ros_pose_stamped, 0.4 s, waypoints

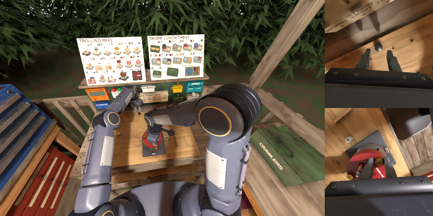R 371 -17 137, 0 0 -100, -90 43 0, 25. L 718 104 75, 12 -7 -99, -50 -87 1, 38. Base. Camera 55 -11 723, 71 -10 -70, -14 -99 0
right_pose: {position: {x: 0.3713, y: -0.0173, z: 0.1367}, orientation: {x: 0.533, y: -0.846, z: -0.001, w: 0.002}}
right_gripper: {position: 0.0250}
left_pose: {position: {x: 0.7183, y: 0.1044, z: 0.0745}, orientation: {x: 0.964, y: -0.257, z: 0.066, w: 0.021}}
left_gripper: {position: 0.0380}
base: {forward: 0.0000, left: 0.0000, turn_left: 0.000}

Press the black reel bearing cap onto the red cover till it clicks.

right_pose: {position: {x: 0.3747, y: -0.0285, z: 0.1842}, orientation: {x: 0.586, y: -0.811, z: -0.001, w: 0.003}}
left_pose: {position: {x: 0.7193, y: 0.1046, z: 0.0476}, orientation: {x: 0.964, y: -0.257, z: 0.066, w: 0.021}}
base: {forward: 0.0001, left: -0.0001, turn_left: 0.000}
